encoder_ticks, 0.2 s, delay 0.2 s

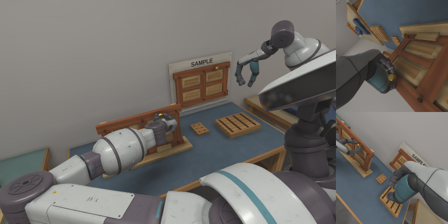R joints 96 58 -30 121 78 -102 32, 626 -283 1236, 0 0 -100, 95 31 -1, 20, tips 21 38 154, 34 78 155, 9 78 155. L joints 115 59 -98 124 8 -32 -30, 782 122 1077, 100 0 0, 0 90 43, 21, tips 22 -37 153, 34 -78 154, 9 -79 154. Torso joints 429. Base. Camera -65 370 1610, 82 -28 -50, -37 -93 -9
3143,2705,1712,3420,2931,886,2408,20,21,38,154,34,78,155,9,78,155,3352,2717,938,3464,2144,1679,1702,21,22,-37,153,34,-78,154,9,-79,154,429,0,0,2048

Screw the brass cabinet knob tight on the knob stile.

3143,2706,1712,3420,2931,887,2408,20,22,38,154,34,78,155,9,78,154,3452,2687,851,3469,2251,1615,1557,7,21,-62,144,32,-66,150,9,-66,149,429,0,0,2048
